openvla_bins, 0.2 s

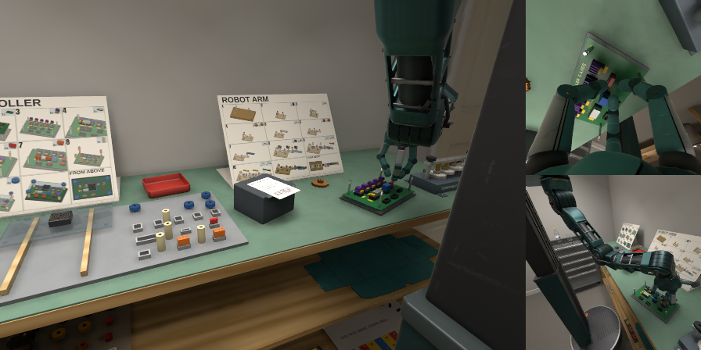R 393 -2 864, -2 93 36, 64 30 -71, 20, tips 0 -19 152, 16 9 152, -15 9 153. Base. Camera 365, 3 -93 -36

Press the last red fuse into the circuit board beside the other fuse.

112 115 112 129 99 117 34 128 128 128 128 128 128 128 128 128 128 128 128
